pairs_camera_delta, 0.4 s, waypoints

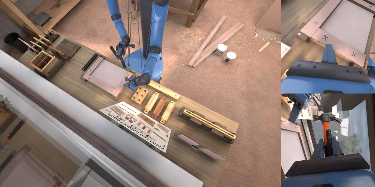R -169 -288 970, -19 79 -59, 6 -59 -81, 28. L -122 -65 1019, -68 13 72, 17 -93 33, 0. Base. Camera 1739, -7 -35 -93

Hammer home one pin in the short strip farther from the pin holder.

R: position x=+3 y=+12 z=+21 rotation rx=+3.0 ry=-1.7 rz=+0.7 grip=-28 | L: position x=+0 y=+0 z=+0 grip=+1 | base forward=+0 left=+0 turn_left=+0.0
